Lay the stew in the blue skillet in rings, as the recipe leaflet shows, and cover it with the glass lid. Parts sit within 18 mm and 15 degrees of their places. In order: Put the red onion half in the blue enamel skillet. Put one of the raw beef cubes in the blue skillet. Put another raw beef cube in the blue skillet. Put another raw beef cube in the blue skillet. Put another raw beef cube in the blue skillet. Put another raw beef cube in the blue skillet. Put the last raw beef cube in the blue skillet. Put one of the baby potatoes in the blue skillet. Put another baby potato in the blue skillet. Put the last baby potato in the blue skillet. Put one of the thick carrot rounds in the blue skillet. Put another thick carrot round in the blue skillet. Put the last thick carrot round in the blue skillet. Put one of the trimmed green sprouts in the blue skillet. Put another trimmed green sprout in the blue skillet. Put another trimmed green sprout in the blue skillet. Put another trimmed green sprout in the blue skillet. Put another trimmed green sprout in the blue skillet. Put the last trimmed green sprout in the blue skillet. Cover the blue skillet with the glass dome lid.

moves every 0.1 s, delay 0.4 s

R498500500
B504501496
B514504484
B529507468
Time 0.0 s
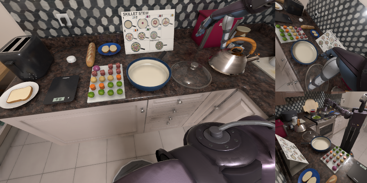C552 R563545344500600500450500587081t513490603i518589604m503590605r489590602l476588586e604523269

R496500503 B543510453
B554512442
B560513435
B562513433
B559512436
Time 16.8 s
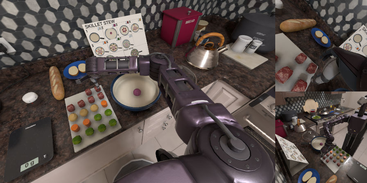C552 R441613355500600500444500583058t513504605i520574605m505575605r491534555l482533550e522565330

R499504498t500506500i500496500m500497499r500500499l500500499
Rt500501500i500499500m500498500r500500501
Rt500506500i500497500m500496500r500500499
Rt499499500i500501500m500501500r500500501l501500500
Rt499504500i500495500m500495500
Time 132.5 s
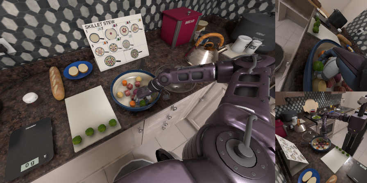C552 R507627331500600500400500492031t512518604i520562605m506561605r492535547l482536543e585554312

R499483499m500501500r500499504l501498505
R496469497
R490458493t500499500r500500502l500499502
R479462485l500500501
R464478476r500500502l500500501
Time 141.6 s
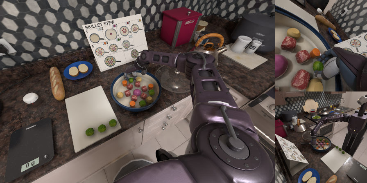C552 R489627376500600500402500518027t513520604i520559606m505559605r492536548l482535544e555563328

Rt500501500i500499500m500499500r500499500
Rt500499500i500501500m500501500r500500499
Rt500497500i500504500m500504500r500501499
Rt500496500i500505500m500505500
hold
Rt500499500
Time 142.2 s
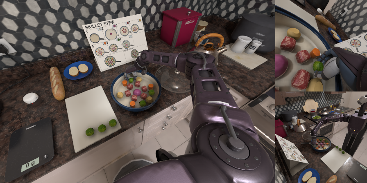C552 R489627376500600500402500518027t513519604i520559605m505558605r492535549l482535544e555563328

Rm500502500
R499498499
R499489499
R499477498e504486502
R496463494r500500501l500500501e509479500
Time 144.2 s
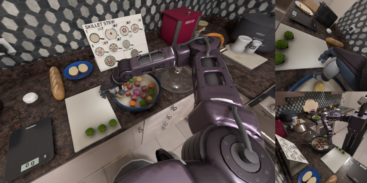C552 R464611328500600500401500513038t512514604i520564606m505565605r492534555l482533550e552549330

R475503452500498500500
R478504457
R484507469
R491509482500499500500e482507497
R497507492
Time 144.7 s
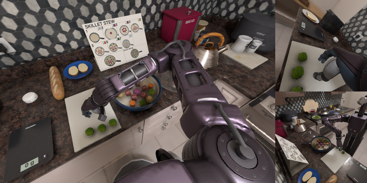C552 R451611302500600500401500510038t512514604i520564606m505565605r492534555l482533550e534554332

hold
hold
hold
R500511500t500496500i499504500m500504500
R499521500
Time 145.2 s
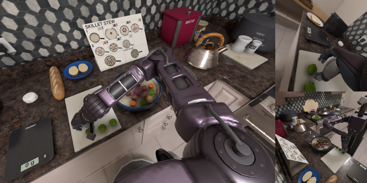C552 R445615291500600500400500509038t512514604i520564606m505565605r492534555l482533550e521559331

R499525499
R499520499i500501500
R500512499
hold
hold
hold
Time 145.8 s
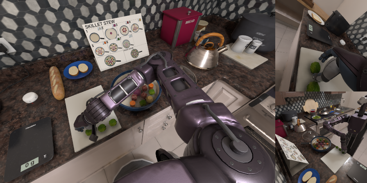C552 R445621291500600500400500509045t512511604i519568606m505568605r492534555l482533550e521564330

Rt500505500i500495500m500495500
hold
Rt500505500i500495500m500495500
Rt500504500i500494500m500495500
Rt500504500i500494500m500495500
Rt500499500i500499500m500495500
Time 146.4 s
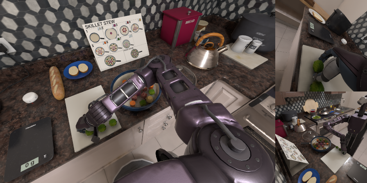C552 R445625291500600500400500509040t512513604i520566606m505566605r492534555l482533550e522567330

Rt500501500i500497499m500499500
Rt501506499i500496499m500499499r500500499
Rt501512498i500494499m500497499r500500498l500500498
Rt501511498r500500497l501500498
R499494499i499494499m500496499l501500498
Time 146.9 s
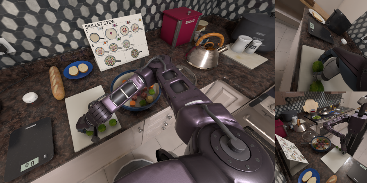C552 R445624291500600500400500509033t512515605i520561606m505559606r492534555l482533550e522567330

R499485499i499493499r500500498l501500498
R501472501r500500498l500500498
R504460504r500500498l500500498e507468506
R512461513e519466506
R522474526i499495499r500500498l500500498e538474505
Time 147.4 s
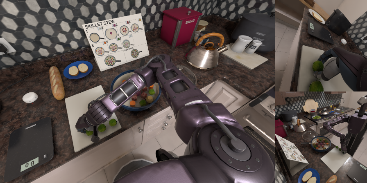C552 R445623291500600500400500509029t513517604i520559606m506559605r492534553l483533548e521566330

R530488536e550482502
R534496539
R535499540t500509499i500494499m500496499r499501499l500501499
R534500540
R533500540
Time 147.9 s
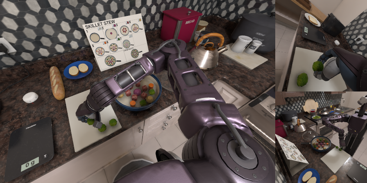C552 R452608299500600500400500509028t513518604i520558606m506558605r492533550l482533545e530554332

R534500540r500501499l500501499
R533501539
R532504538
R525508530e521500490
R514513517e509503496
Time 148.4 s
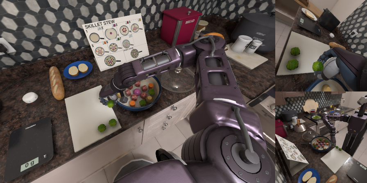C552 R469607320500600500400500509027t512519604i520557606m506558605r491534548l482534543e555549329

R505512506t501509498r500501499e502504498
R501507501e502502499
hold
hold
hold
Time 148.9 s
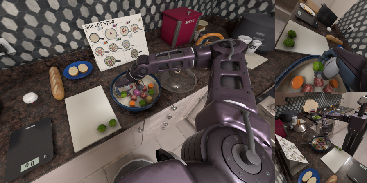C552 R482612335500600500400500509026t512519604i520557606m506558605r492535548l482535543e568549324

R499509498
R498519498
R498527498
R498528499
R498523498
R499516499
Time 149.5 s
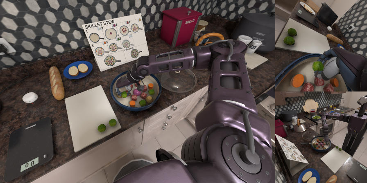C552 R482613335500600500400500509026t512519604i520557606m506558605r492536547l482535543e568550324

R499508498
Rt502508499
hold
hold
hold
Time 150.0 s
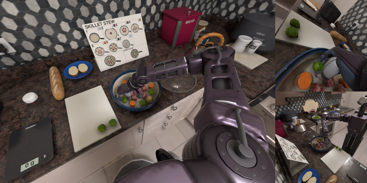C552 R482626335500600500400500509026t512519604i520557606m506558605r492536547l482535543e565555325

Rt500506499i499496499m499498499
Rt500502500i500499500m500499500
Rt500499500i500501500m500501500
Rt500497500i500503500m501503500
Rt500495500i500505500m500505500
Ri500506500m500505500r500500503l500500502
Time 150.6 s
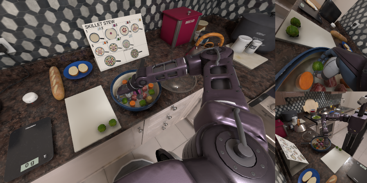C552 R481626335500600500400500509026t513519605i520557606m506557605r492536547l482535543e565556325

Rt500499500r500499503l500499503
Ri500501500r500498506l500498505
R500498499r500500503l500499503
R500490499r500500503l500500503
R499479499
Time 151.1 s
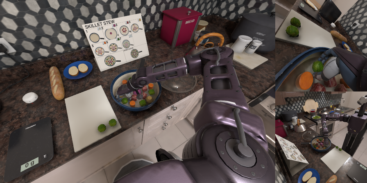C552 R481626335500600500400500509036t513514605i520563606m506562605r492536548l482535543e565556325

R497465495r500500502e505482499
R493458489500499500500l501500501
R485468475500498500500r500500501
R477485462500498500500
R473497454500497500500r500499501l500499501
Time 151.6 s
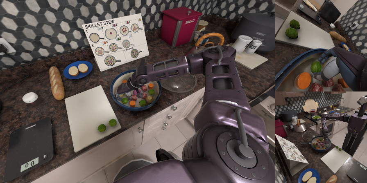C552 R482622335500600500400500509037t513514605i520564606m506564605r492535553l481533548e566554325

R472502453500497500500
R472503452500497500500
R472504452499498500500
R474504455499498500500
R477505460500498500500
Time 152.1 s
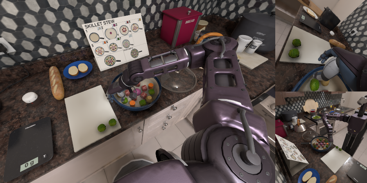C552 R474610322500600500400500506037t513514605i520564606m506564605r492534555l482533550e561549327

R484508472500498500500
R491510485
R497508494
Re499500500
R499500499
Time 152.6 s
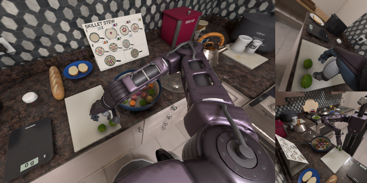C552 R461612299500600500400500502037t513514605i520564606m506564605r492534555l482532550e541555332

hold
hold
hold
R500510499t500496499i500504499m499504500
R500520499
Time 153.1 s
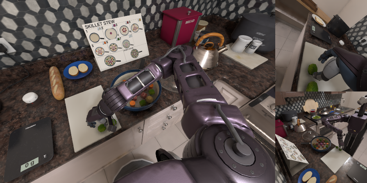C552 R458615295500600500400500501037t513514605i520564606m506564605r492534555l482532550e537558332

R500523499t500497500i500503500m500503500
R500519499
R500511499
R500505499
hold
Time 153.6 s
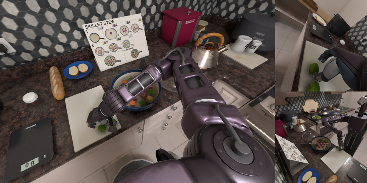C552 R458619295500600500400500501042t513512604i520567605m505567605r492534555l482532550e537561331

hold
hold
Rt500506500i500495500m500495500
hold
Rt500505500i500495500m500495500
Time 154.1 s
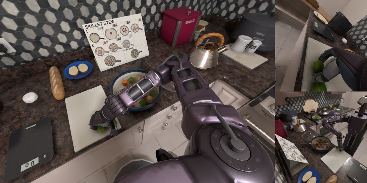C552 R458625295500600500400500501045t513511604i520568606m506568605r492534555l482532550e537565331

Rt500504500i500494500m500495500
Rt500504500i500494500m500495500
Rt500501500i500498500m499500500
Rt500506499i499498499m500499499r500500499l500501499
Rt501511498i499496499m500497499r500500497l501500498
R499494499t501510498l501500498
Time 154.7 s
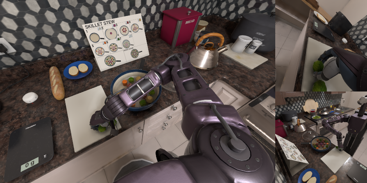C552 R458624295500600500400500501033t513516605i520561606m506561605r492534555l482532550e537565331

R499484499i499494499m500495499r500500498l501500498
R501471501500502500500r500500498l501500498
R505459505500507500500r500500498e507471503
R512460516500513500500r500500498l500500498e518471501
R522474530500517500500e533480496
R529489540500519500500t500508499i500495499r500500498l500500498e544490492
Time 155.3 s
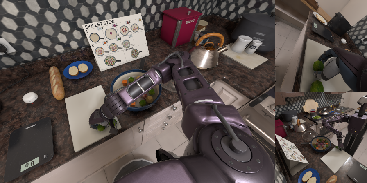C552 R458620295500600500400500501030t513518604i520560606m505560605r492534553l483533548e537564331

R532496544500519500500
R532500544500519500500
R531500543501518499500r500501498l500501499
R531500543501518499500
R531499544501519500500t501509498i499494499m500495499
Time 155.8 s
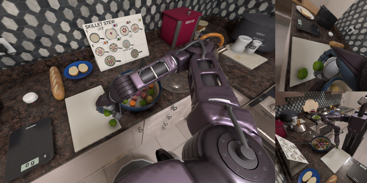C552 R468607309500600500404500527028t513519604i520559605m505559605r492533550l482533545e550553330

R531500544500519500500
R531500544500519500500r499501499l500501499
R531500544500519499500e518496489
R532500544501519499500e515496490
R531499543501519500500e513497491
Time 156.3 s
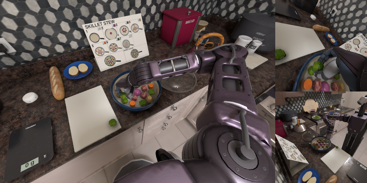C552 R485607332499600500418500557027t513519604i520559605m506559605r492534548l482534544e569552323

R532499544501520500500
R531500543500519499500
R530503542500518499500
R524508534501516500500
R514513520501512500500
